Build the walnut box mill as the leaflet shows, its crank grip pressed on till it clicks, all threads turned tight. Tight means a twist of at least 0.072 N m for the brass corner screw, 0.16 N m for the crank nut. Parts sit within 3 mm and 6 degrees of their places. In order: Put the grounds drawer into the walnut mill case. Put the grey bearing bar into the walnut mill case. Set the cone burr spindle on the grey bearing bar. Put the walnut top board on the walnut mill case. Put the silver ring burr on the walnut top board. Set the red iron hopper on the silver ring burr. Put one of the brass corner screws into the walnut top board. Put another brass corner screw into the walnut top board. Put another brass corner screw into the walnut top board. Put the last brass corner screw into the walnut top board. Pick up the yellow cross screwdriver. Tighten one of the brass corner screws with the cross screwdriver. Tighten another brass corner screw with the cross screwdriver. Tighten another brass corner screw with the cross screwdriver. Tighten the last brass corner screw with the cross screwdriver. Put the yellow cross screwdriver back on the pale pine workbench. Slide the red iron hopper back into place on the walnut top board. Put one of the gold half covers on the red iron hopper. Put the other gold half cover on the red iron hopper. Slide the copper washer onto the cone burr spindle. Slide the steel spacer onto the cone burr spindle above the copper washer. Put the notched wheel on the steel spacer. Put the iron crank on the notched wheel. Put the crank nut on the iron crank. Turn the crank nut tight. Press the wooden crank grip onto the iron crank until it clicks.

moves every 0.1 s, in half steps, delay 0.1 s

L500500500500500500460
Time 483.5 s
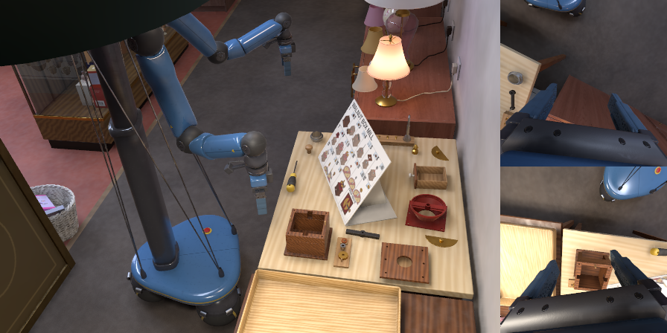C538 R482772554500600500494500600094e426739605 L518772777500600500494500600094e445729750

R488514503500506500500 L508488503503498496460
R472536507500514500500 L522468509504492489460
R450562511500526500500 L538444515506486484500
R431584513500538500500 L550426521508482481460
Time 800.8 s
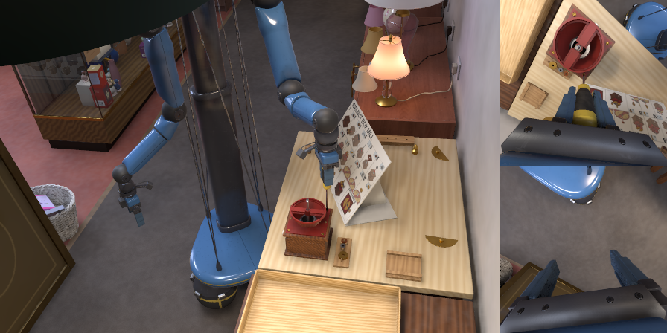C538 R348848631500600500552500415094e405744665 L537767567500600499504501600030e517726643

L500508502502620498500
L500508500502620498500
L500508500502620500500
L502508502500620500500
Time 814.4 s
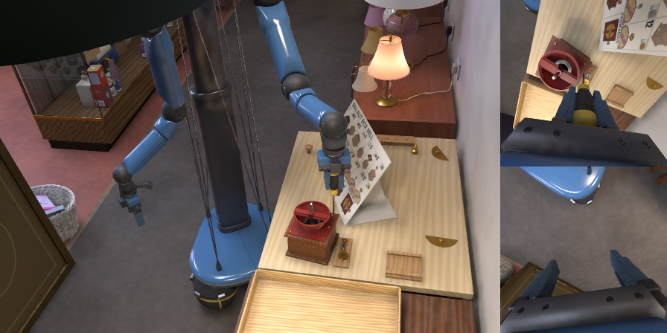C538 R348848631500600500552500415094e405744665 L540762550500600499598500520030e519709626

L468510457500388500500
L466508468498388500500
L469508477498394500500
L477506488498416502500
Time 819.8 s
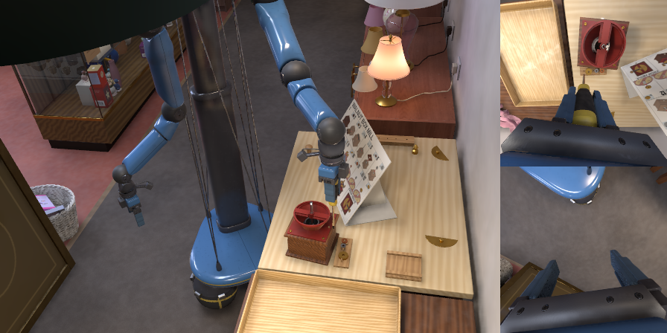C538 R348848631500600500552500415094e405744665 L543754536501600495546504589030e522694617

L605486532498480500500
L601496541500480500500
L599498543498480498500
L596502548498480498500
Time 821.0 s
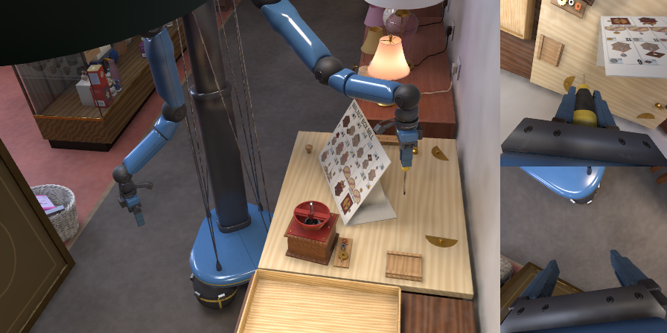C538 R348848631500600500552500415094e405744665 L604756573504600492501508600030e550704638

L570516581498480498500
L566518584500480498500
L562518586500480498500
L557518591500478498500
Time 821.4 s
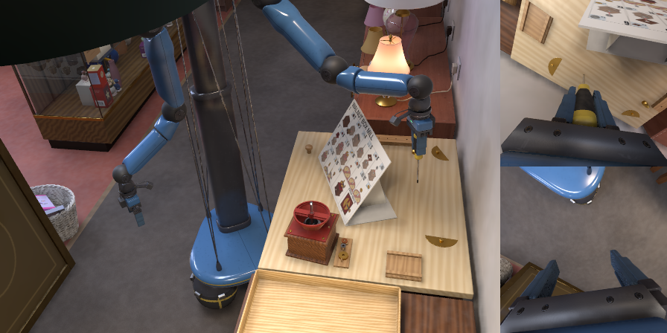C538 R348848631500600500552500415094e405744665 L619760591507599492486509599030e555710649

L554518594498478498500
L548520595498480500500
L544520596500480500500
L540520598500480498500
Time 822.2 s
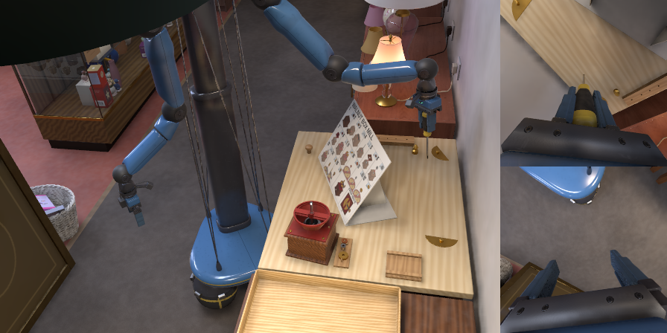C538 R348848631500600500552500415094e405744665 L637769635511599493456511589030e558720671

L517522605500478498500
L509524606500478498500
L505524605500478498500
L499526606500478498500
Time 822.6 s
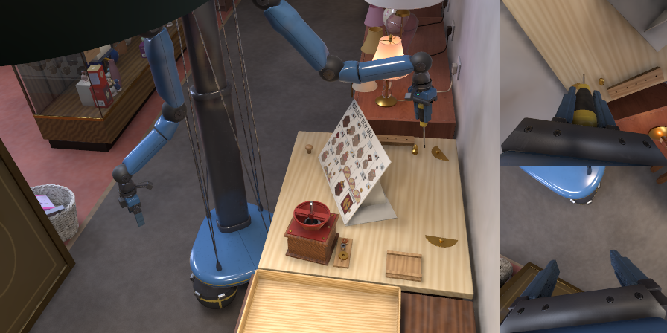C538 R348848631500600500552500415094e405744665 L640774658513599494441513580030e555725682

L493526605500478498500
L484530604500478498500
L479532599500478498500
L473536586500482500500
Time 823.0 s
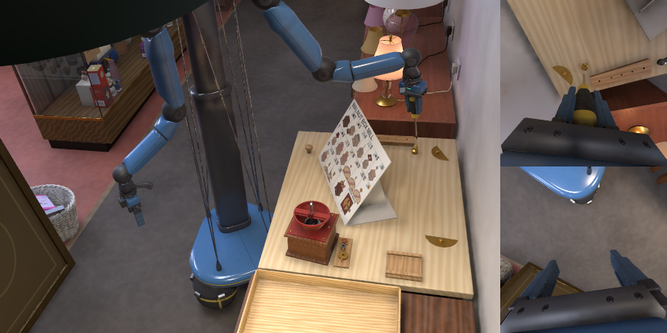C538 R348848631500600500552500415094e405744665 L637781681516599495429514569030e549731691

L472536568500486500500
L482534538500490498500
L494528511
L498518500
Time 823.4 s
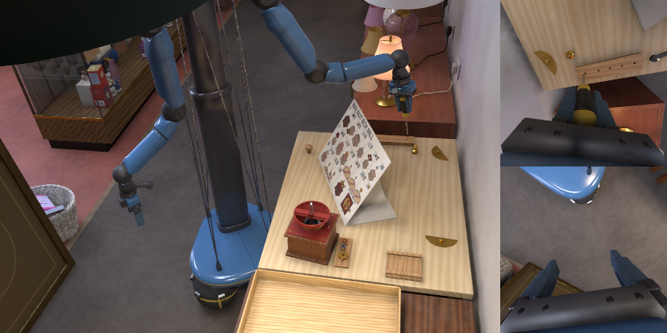C538 R348848631500600500552500415094e405744665 L633788691516599496424515563030e544734695

hold
hold
hold
hold
hold
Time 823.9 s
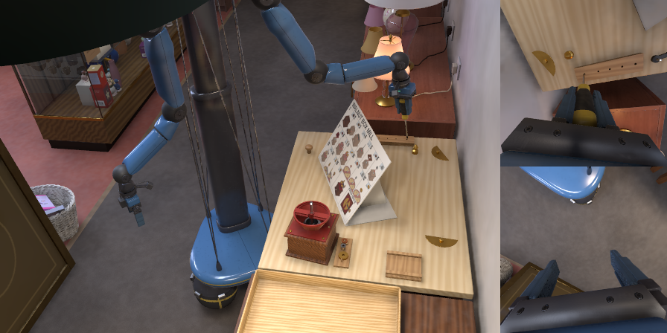C538 R348848631500600500552500415094e405744665 L633788691516599496424515563030e543734695

L498502502
L498506502
L500510502
L500512500
L502512500
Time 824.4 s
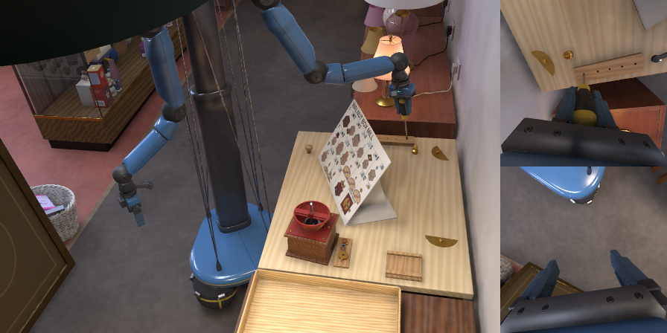C538 R348848631500600500552500415094e405744665 L633790691516599496424515563030e543734695

L502510500
L502510500
L500510500
hold
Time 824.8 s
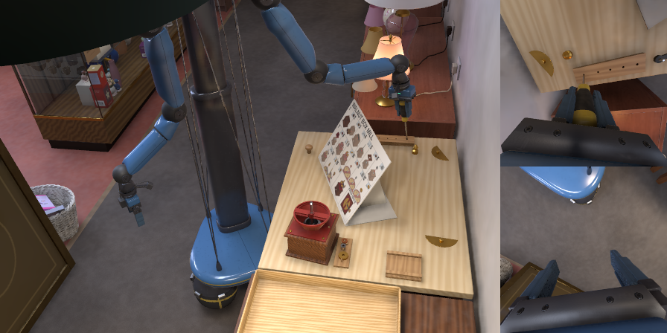C538 R348848631500600500552500415094e405744665 L633792691516599496424515563030e544734695

hold
L500502500500500500527
hold
hold
hold
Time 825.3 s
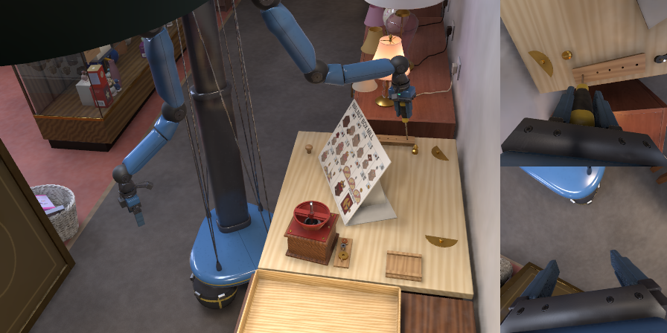C538 R348848631500600500552500415094e405744665 L633793691516599496424515563050e544734695

hold
hold
L500498500
L498486500
L496472501
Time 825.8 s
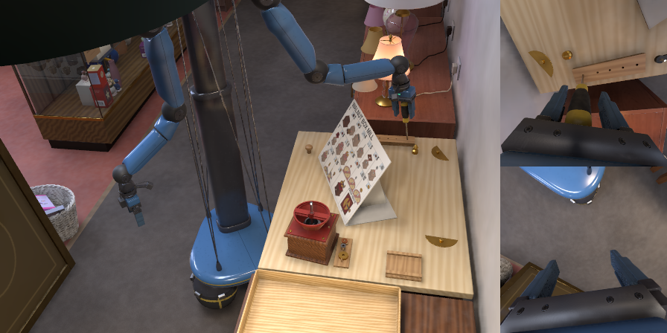C538 R348848631500600500552500415094e405744665 L633792691516599496424515563057e544734695

L492456501
L490440502500500500473
L486422502500498498500
L485414505497494494500
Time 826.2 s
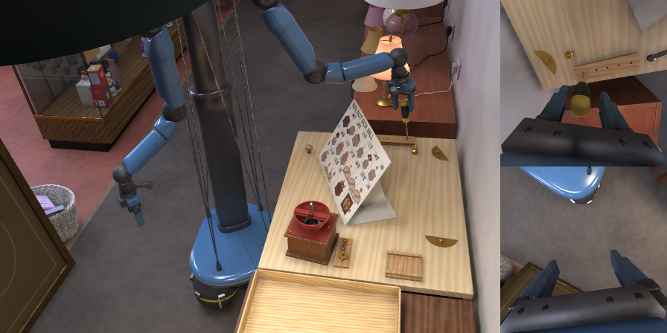C538 R348848631500600500552500415094e405744665 L631781691517598496424515563057e542735695

L478436514487482482500
L472468523475470472500
L469498530468464469500
L472518534466462472500
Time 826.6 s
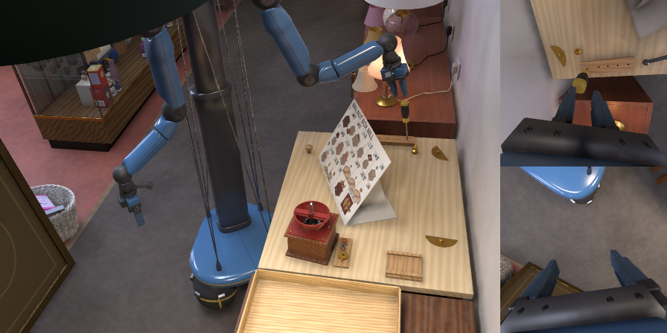C538 R348848631500600500552500415094e405744665 L626769695533594488419535547030e528740698

L475532531463464474500
L478536526459464477500
L482540522458466479500
L483542519456468484500
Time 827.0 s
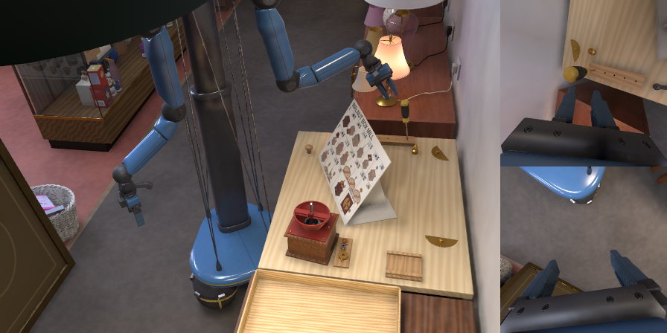C538 R348848631500600500552500415094e405744665 L621775701555580474420559510030e511744698

L485546519453470488500
L489548516450470491500
L496550509448474495500
L501554504447478499500
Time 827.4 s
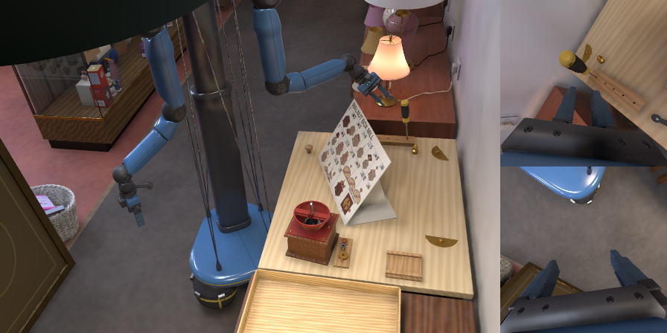C538 R348848631500600500552500415094e405744665 L618785705568562462427561469030e504744697

L509554496448480503500
L516552487447482508500
L527548479445484512500
L533544472448488514500
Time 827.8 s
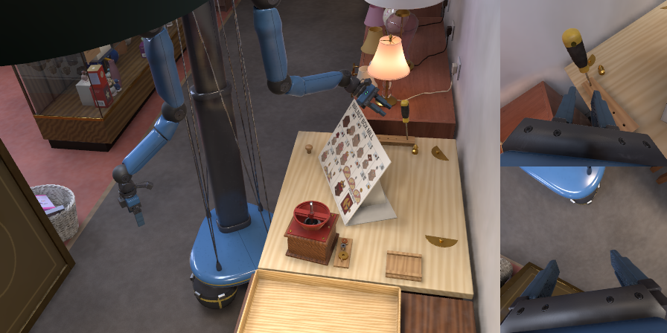C538 R348848631500600500552500415094e405744665 L621797703573547450432538437030e511743700

L537534467454492516500
L535526469462494517500
L528518475479496510500
L519512480
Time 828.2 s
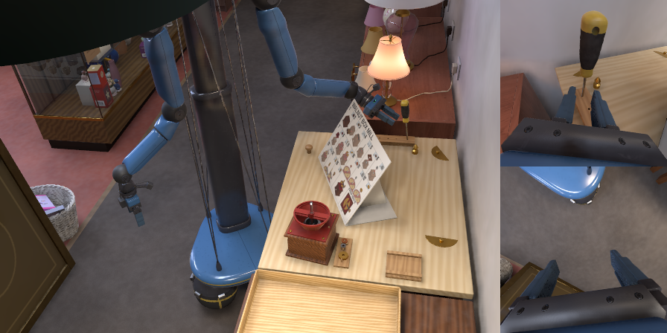C538 R348848631500600500552500415094e405744665 L629804696572537441434508425030e524741705

L510506488
L504502497500500500500
hold
hold
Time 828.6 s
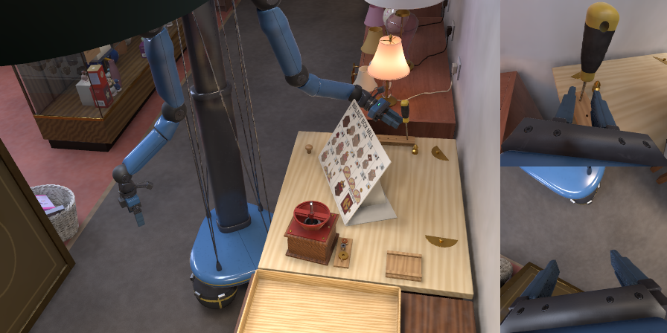C538 R348848631500600500552500415094e405744665 L631804694572537441434507425030e526740705

L514508487500500502500
L528514477501500504500
L528514477
L519510482500500502500
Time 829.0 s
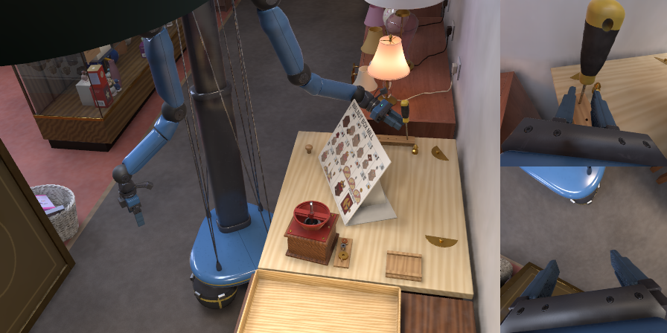C538 R348848631500600500552500415094e405744665 L635806691571538441434507425030e531739705

L511506492
hold
L498502500
L498502500500500500470
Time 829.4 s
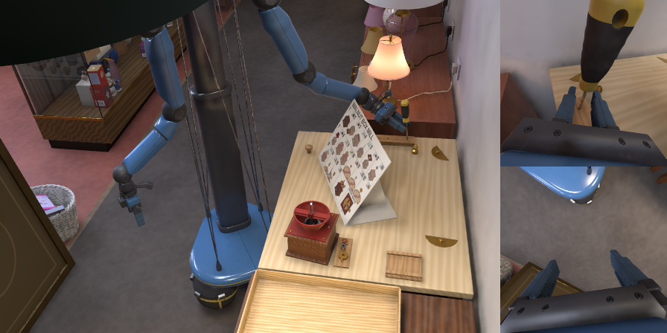C538 R348848631500600500552500415094e405744665 L637807690571539441434506425030e533738705

hold
hold
hold
L500500500
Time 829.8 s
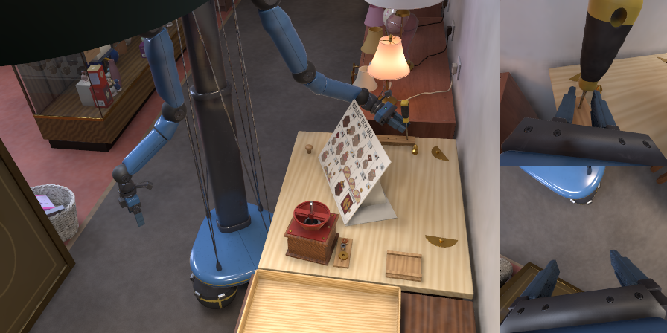C538 R348848631500600500552500415094e405744665 L637807690571539441434506425019e533738705

hold
hold
hold
hold
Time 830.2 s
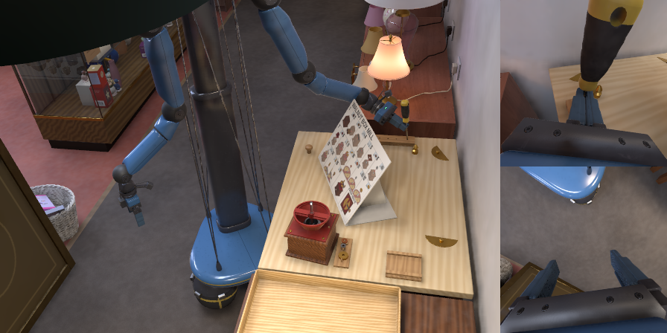C538 R348848631500600500552500415094e405744665 L637807690571539441434506425005e533738705

hold
L504498499501500506500
L506496499504500511500
L506488499504500511500
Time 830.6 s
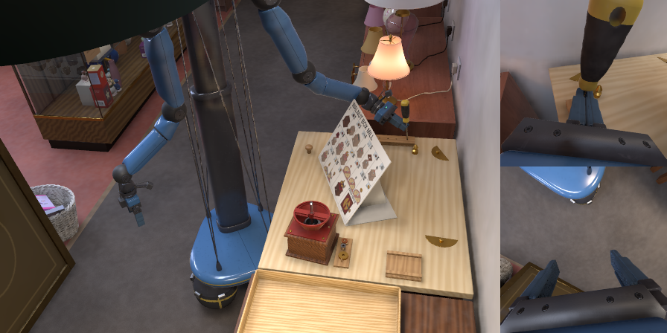C538 R348848631500600500552500415094e405744665 L637807689569542441434505425005e532738705

L504480499501500508500
L502474500
L499470496502502500500
L500462476506514497500
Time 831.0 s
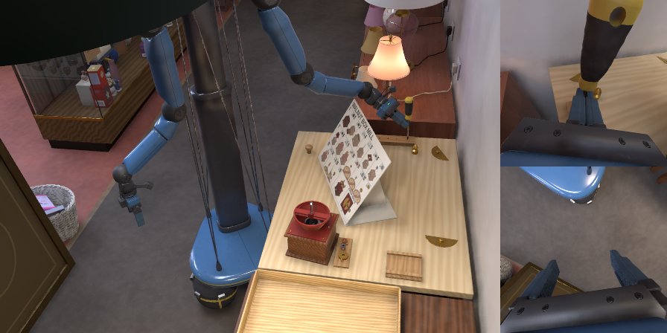C538 R348848631500600500552500415094e405744665 L638802689567546442434503425005e529740703

L499456451511528494500
L496446432519538493500
L488440421525544493500
L477440419530548497500
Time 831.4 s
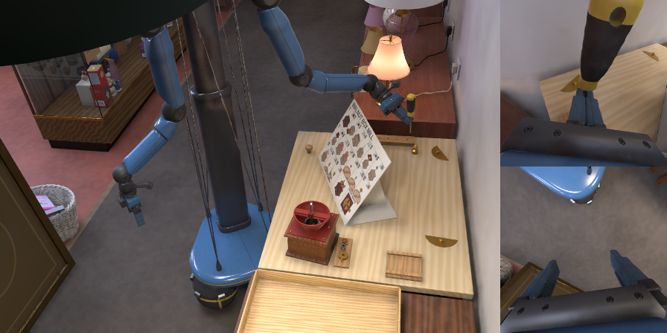C538 R348848631500600500552500415094e405744665 L637791678555551434419514443005e529740701

L470440422534546498500
L461442430540542499500
L452446440547536500500
L448444450551528499500
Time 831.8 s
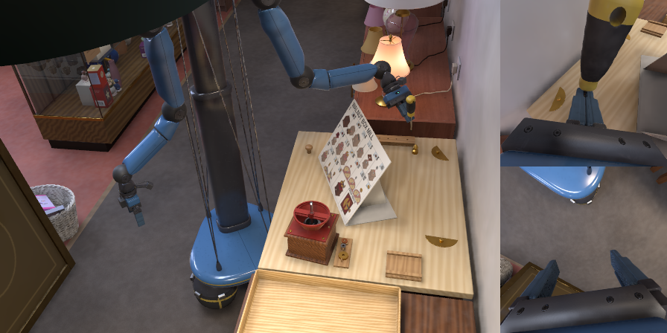C538 R348848631500600500552500415094e405744665 L630778661534570437406526478005e529740696

L444440459554520496500
L438436471554508494500
L431432480551496491500
L426432487545488488500
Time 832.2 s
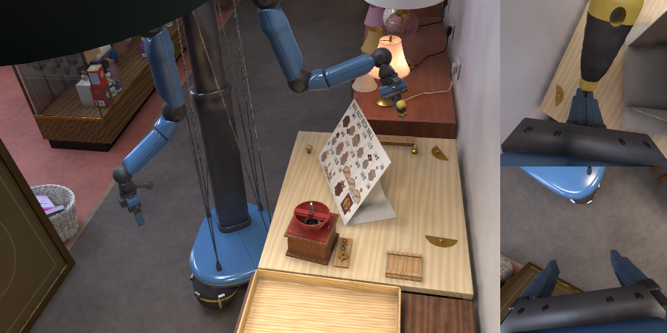C538 R348848631500600500552500415094e405744665 L617764653532589466406534501005e524741690

L423434492536480485500
L418440495528476485500
L412448496523474484500
L408462494517474483500
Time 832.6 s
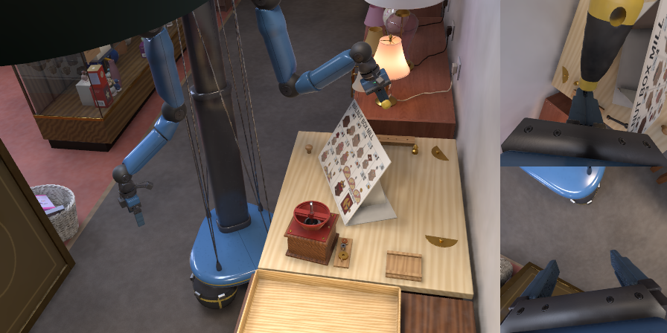C538 R348848631500600500552500415094e405744665 L599750652545589496411545496005e514743688

L403478491513476481500
L401502483510482486500
L404526477507490493500
L411550471508498499500
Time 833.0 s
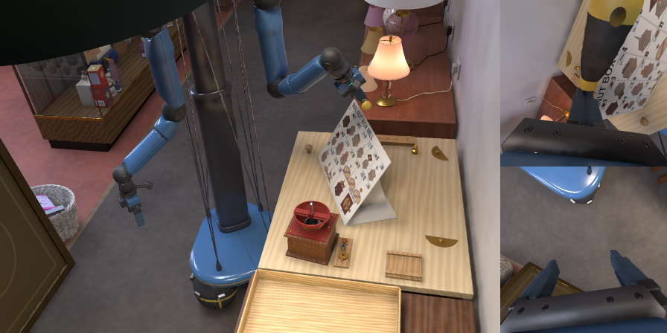C538 R348848631500600500552500415094e405744665 L578746649555583512418556487005e503744694

L421568470509506504500
L428582470510510510500
L431588476511512514500
L432592482511514518500
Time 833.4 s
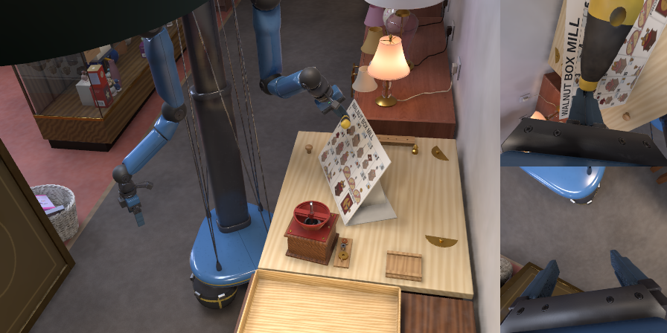C538 R348848631500600500552500415094e405744665 L561761643553583516416554494005e499744701

L433594490512514520500
L433592498514512522500
L432592504514510522500
L431590510514510524500
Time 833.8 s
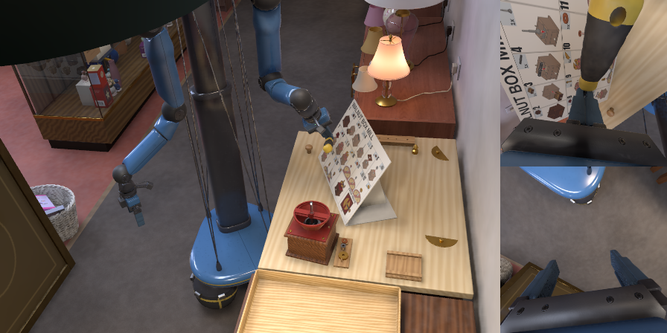C538 R348848631500600500552500415094e405744665 L546781641542588520409542508005e499744705

L430588519514508524500
L430584527517506525500
L431582535519506525500
L430578541519506525500
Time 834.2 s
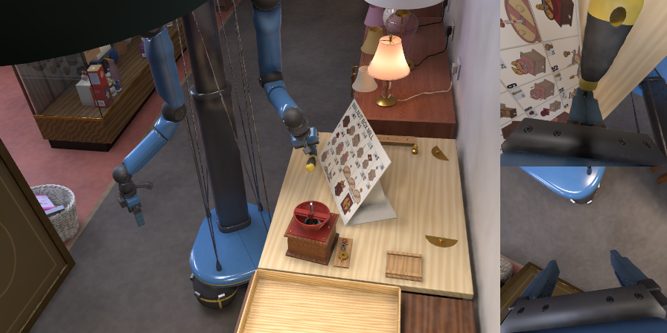C538 R348848631500600500552500415094e405744665 L531800646528591530404523517005e500743707

L431574545519504527500
L442566541516500523500
L457556534511500516500
L477544518506500509500
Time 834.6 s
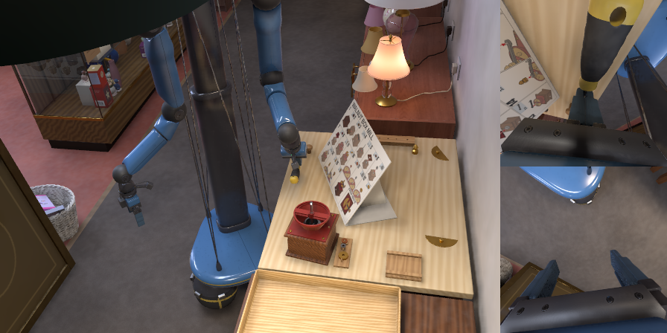C538 R348848631500600500552500415094e405744665 L517815655513590542402504521005e500743708

L493532505
L500518498
hold
hold
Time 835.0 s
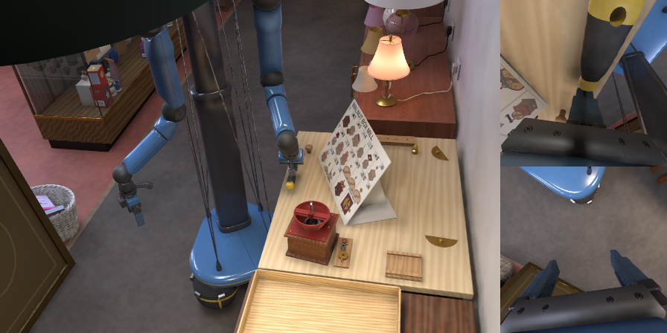C538 R348848631500600500552500415094e405744665 L515821657510589543402501521005e501743706

hold
L500512502
L500524500
L500518498
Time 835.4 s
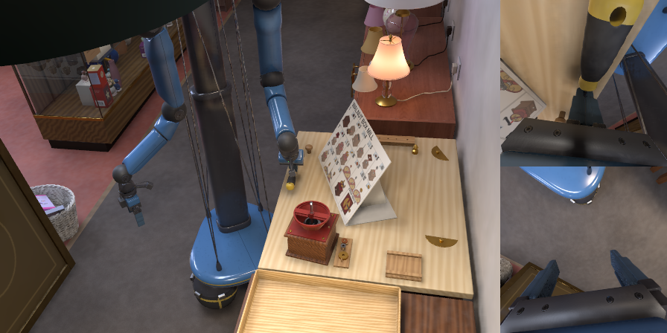C538 R348848631500600500552500415094e405744665 L515824657511589543402501522005e501744706

hold
hold
hold
L500502502500498500510
L500502502500498500509
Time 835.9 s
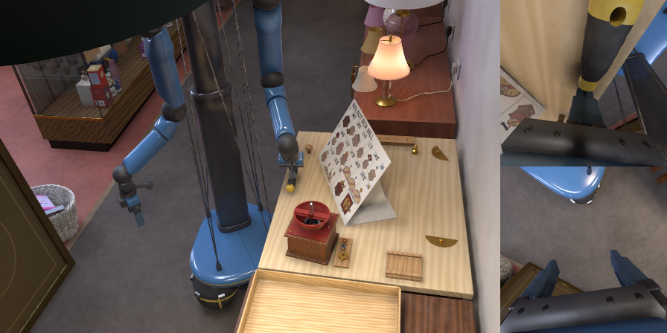C538 R348848631500600500552500415094e405744665 L515824656511590543402501521005e501744705

hold
hold
hold
hold
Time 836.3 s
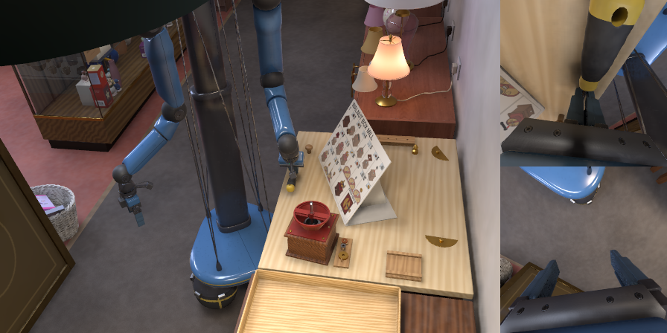C538 R348848631500600500552500415094e405744665 L515824657510589543402501521014e501744705

L500498500
L500488500500502500500
L500474500500502500516
L500456498498502500500
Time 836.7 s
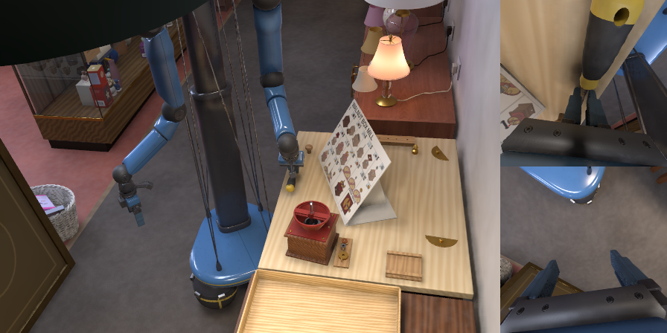C538 R348848631500600500552500415094e405744665 L515822657511590543402501521014e501743706

L501440496496506501500
L502424479489520504500
L505416460483534505500
L507418438481542506500
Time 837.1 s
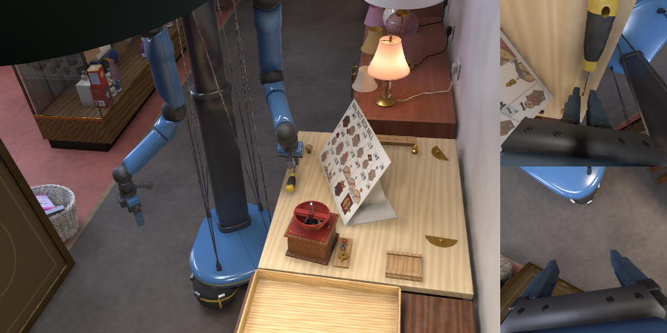C538 R348848631500600500552500415094e405744665 L516808653513592536405501532029e500743711

L508428421481544506500
L508438411481546506500
L509444405482548503500
L510452401486550501500
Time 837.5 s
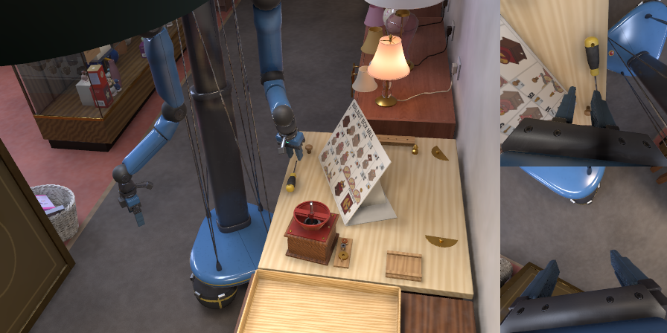C538 R348848631500600500552500415094e405744665 L517792636518597516421504561030e501744704

L508456399488552500500
L508460397489552498500
L510464397491552497500
L510468397495552495500
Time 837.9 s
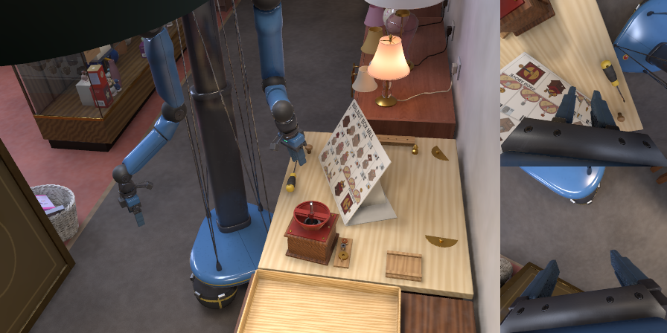C538 R348848631500600500552500415094e405744665 L519782613522598500451511586030e502744689

L510470397497550494500
L510472397499550494500
L508476397503550493500
L508478397505548493500
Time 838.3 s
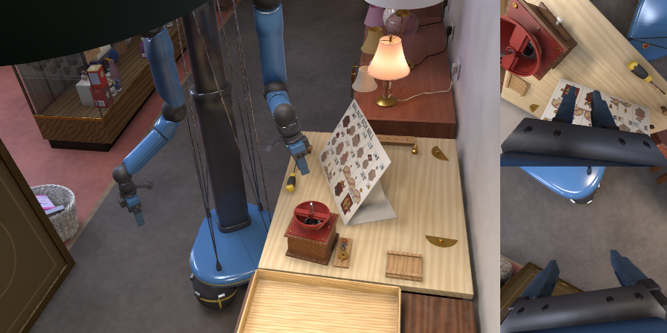C538 R348848631500600500552500415094e405744665 L521776590524597490488513598030e503740670

L508480397507546493500
L510482397507544493500
L508486399509540494500
L508492409509534494500
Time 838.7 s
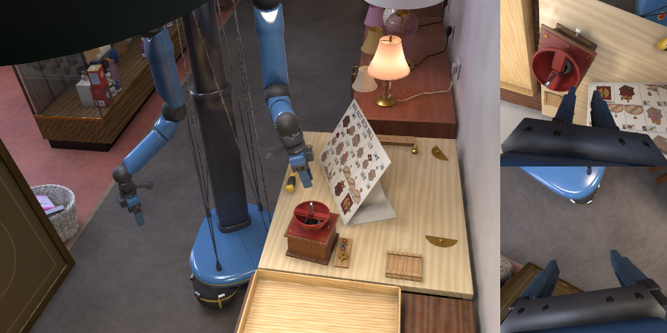C538 R348848631500600500552500415094e405744665 L523771567525596487523507597030e504731650

L507498424508528497500
L504508453506518497500
L502516479504508499500
L499514496
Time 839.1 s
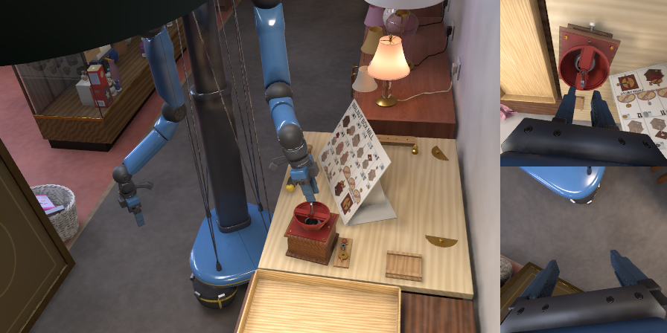C538 R348848631500600500552500415094e405744665 L525772553526596489540500592030e505724638

L500504500
hold
hold
L500526500
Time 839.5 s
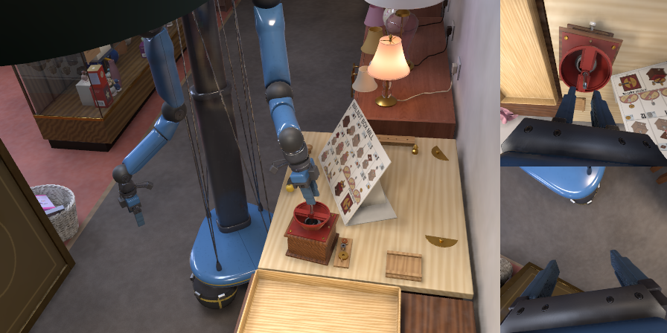C538 R348848631500600500552500415094e405744665 L525772553525596489540500591030e505724638

L500550500
L500560500
L500558500
L500546500
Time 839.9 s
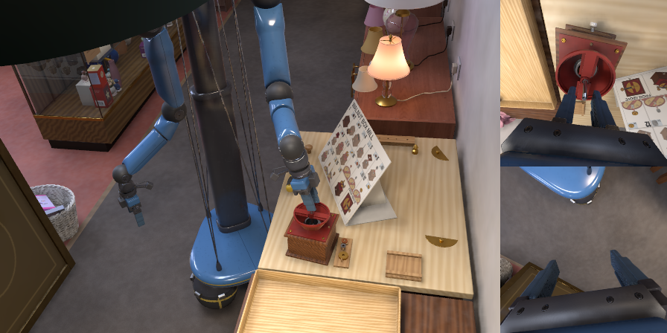C538 R348848631500600500552500415094e405744665 L525783552525596490540499592030e505724638

L500532500
L500518500
hold
hold
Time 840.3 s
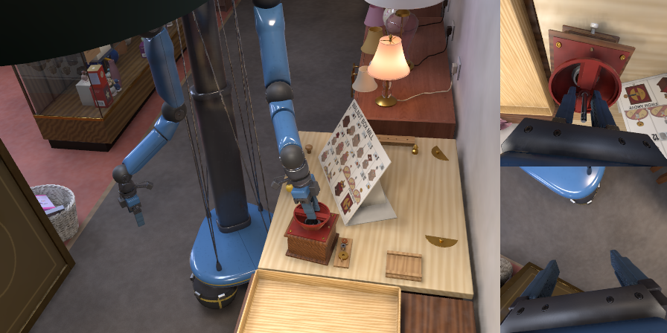C538 R348848631500600500552500415094e405744665 L525789552525596489540500592030e505723638

L500500502500500500470
hold
hold
hold
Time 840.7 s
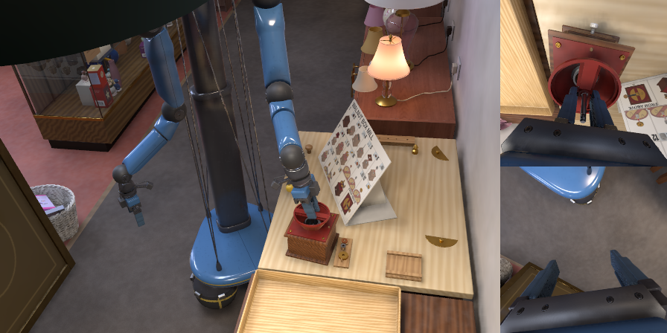C538 R348848631500600500552500415094e405744665 L525789552525596489540500592019e505724638

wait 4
L500496500
L500492500
L500486500
L498482502
